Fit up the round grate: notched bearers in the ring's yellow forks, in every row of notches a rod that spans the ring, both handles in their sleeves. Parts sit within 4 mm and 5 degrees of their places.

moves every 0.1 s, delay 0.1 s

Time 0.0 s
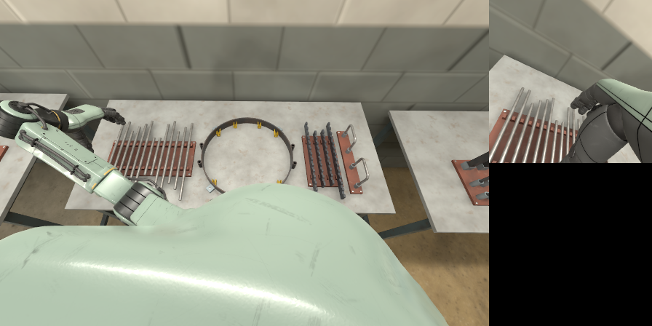C563 R374651358500600500533500594115t519487648i527625649m505626650r484626645e436626287 E519563

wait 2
Ri501500500m501500500r500488501
Ri502500500m502500500r500451492
Ri503500500m502500500r502430465
Rm502500500r503440438
Rr504472445
Rr501494469
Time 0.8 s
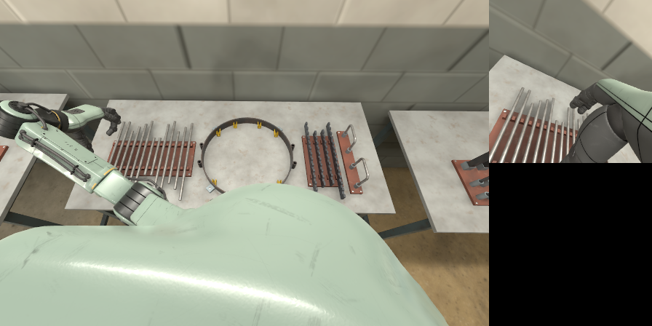C563 R374651358500600500533500594115t519487647i530625649m507626650r485554611e436626287 E519563

hold
hold
R500497500
R500491500e500491500
R500483500e500483500
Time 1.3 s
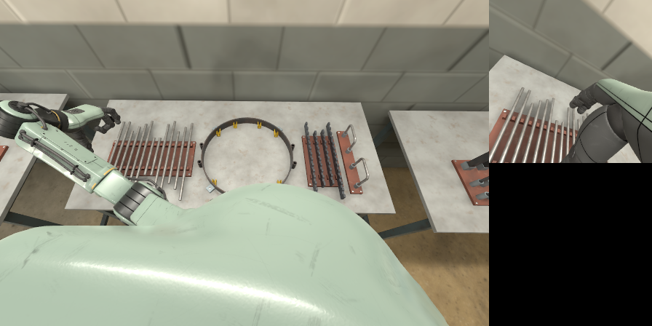C563 R374651358500600500533500594115t519487647i530625649m508626650r486548580e436626287 E519563

R501477500e500479500
R501475499e499478500
R500477500e499478500
R500479500e500479500
R500480500e500480500
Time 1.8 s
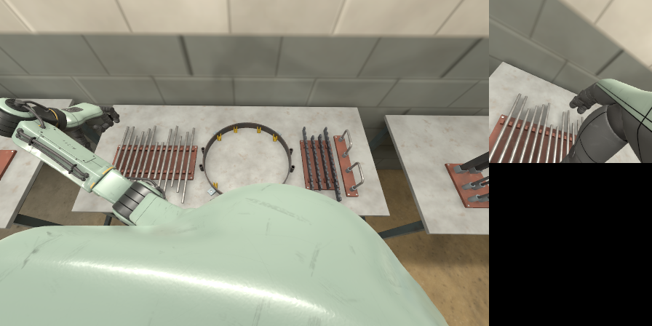C563 R373649358500600500533500594115t519487647i530625649m508626650r486548580e436626287 E519563

R500481500e500481500
R501485500e501482499
R501492500e502487499
R500498500
hold
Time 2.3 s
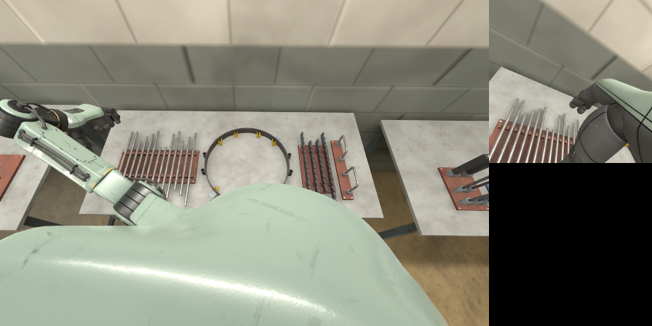C563 R374651358500600500533500594115t519487647i530625649m508626650r486548580e436626287 E519563

hold
hold
hold
B495500500
B487500500
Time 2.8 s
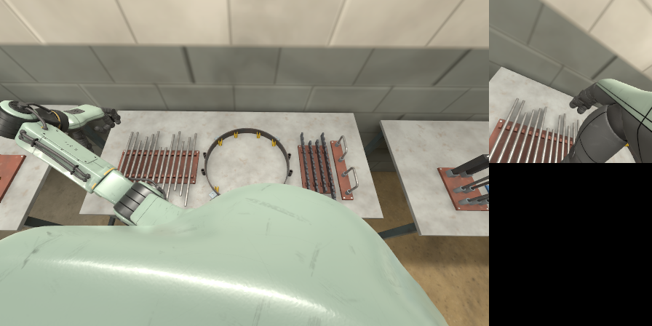C563 R374651358500600500533500594115t519487647i530625649m508626650r486548580e436626287 E519563

B482500500
B486500500
hold
hold
hold
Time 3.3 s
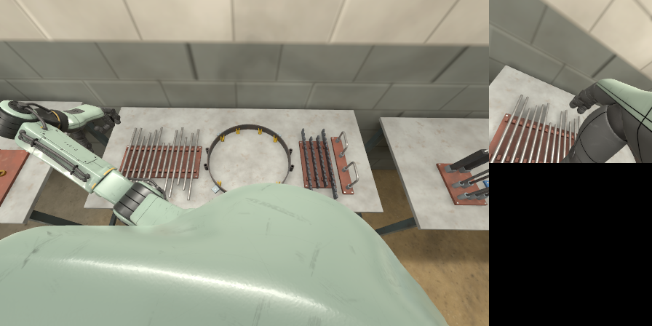C562 R374651359500600501533499594115t519487647i530625649m508626650r486548580e437626289 E519563

hold
hold
hold
R500499498
hold
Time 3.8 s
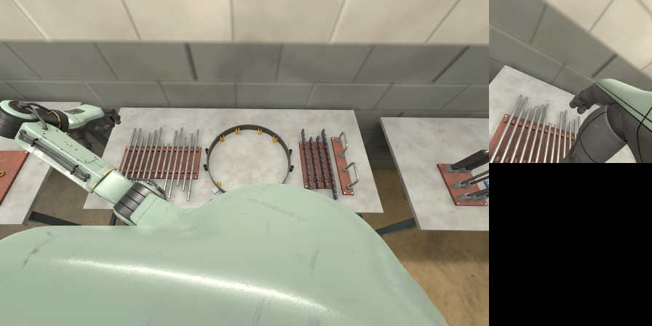C562 R374651358500600500533500594115t519487647i530625649m508626650r486548580e436626288 E519563

hold
hold
E491495
E468480
E439463
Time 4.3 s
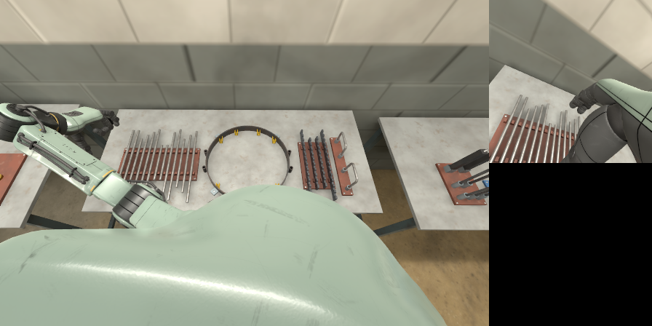C562 R371651355500600500531500595115t519487647i530625649m508626650r486548580e435627285 E518562

E420451
E423453
E447467
hold
hold
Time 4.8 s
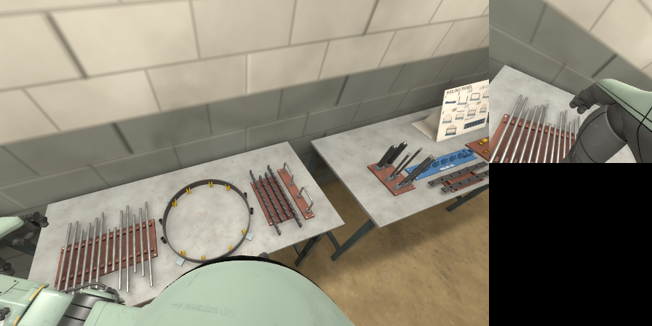C549 R337655300500600500496500600115t519487647i530625649m508626650r486548580e422630256 E498549

hold
hold
hold
hold
R509502507500502500500t500501501i500496501m500499500
R519504516500504500500t500505501i500493501m500495500
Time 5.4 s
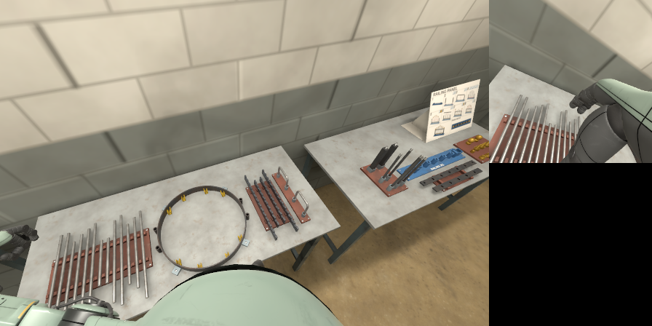C549 R336655296500600500494500600115t519487647i530625649m508626650r486548580e421630255 E497549

R530506524500505500500t500508501i500490500m500492500
R538508530500507500500t500510501i500490500m500490500
R541509533500508500500t500510501i500490500m500489500
R542509533500508499500t500507500i500490500m500489500
R543509532501508499500t500505499i500489500m500489500
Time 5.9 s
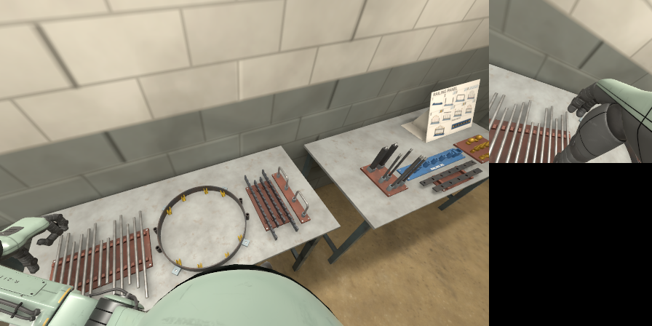C549 R353659310499600500505500600096t519498650i530611650m508614650r486548580e431639260 E497549

R543509531501507499500t500503498i500489500m500489500
R543509531500507499500t500506499i500489500m500489500
R544509531500508499500t500509500i500489500m500489500
R545509530500508500500t500510500i500489500m500489500
R544509529500508500500t500511500i500489500m500489500
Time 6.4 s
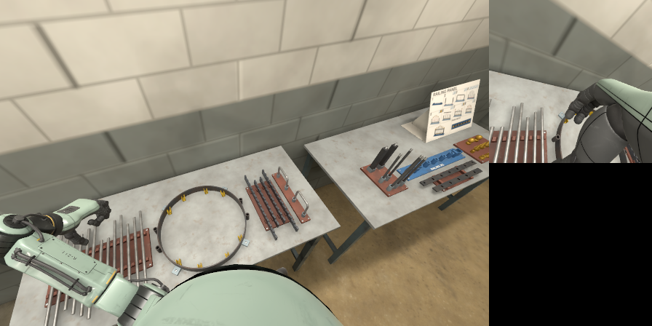C549 R377664328500600500520500598069t520507649i530593650m508597650r486548580e445648267 E497549

R545509529501508499500t500511500i500489500m500489500
R545509528501508499500t500511500i500489500m500489500
R545509527500507499500t500511500i500494500m500489500
R546509527500507499500t500511500i500494500m500495500
R547509527501508499500t500511500m500495500
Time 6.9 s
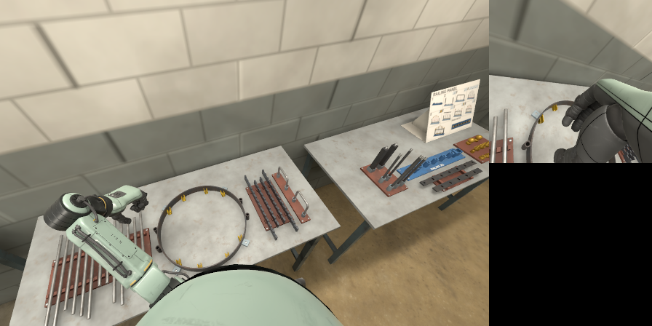C549 R402669344500600500534500594035t520524649i530577650m508579650r486548580e458654271 E497549

R546509526501508499500t500511500m500497500
R546509525500507500500t500505499i500496499m500495499r500500499
R547508525500507500500t499500500i501500500m500499500
R548509524501508499500t500501500
R548509524501508499500t500504499i500499499m500498499
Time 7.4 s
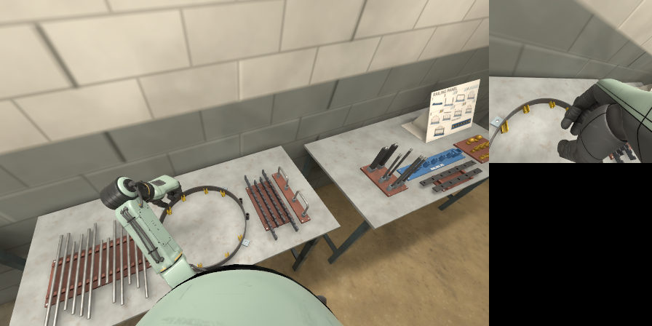C549 R429674358500600500547500588018t520536648i531572650m508573650r486548579e470658274 E497549

R548509523501507499500t501513497i499494498m500494498r500501497
R548508522500507500500t500502500i500501500m501500500r500500501
R548508522500508500500t500501500i499500500m501500500r500500501
R549509522501508499500t499495502i500504501m500504501
R548509521501507499500
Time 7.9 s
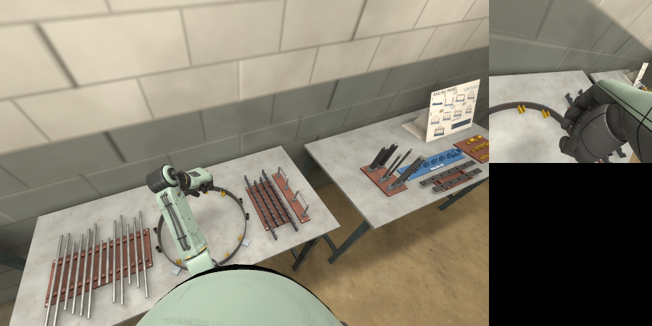C549 R456679371500600500560500580011t520541648i531572649m509572649r486548579e479659277 E497549

R549509520500508499500t500498501
R549509519501508499500
R550509519501508500500
R550509518501507500500
R550509518501507499500
